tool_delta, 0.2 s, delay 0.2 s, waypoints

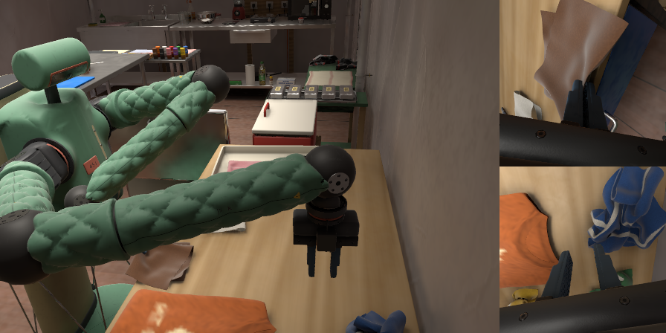R 113 524 588, -1 100 0, 100 1 -9, 29. L -331 708 897, 68 73 -11, -72 68 12, 3. Base. Camera 746, -2 46 89, 100 4 0

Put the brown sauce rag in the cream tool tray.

R499500500 L491398466463498497499 B500500500
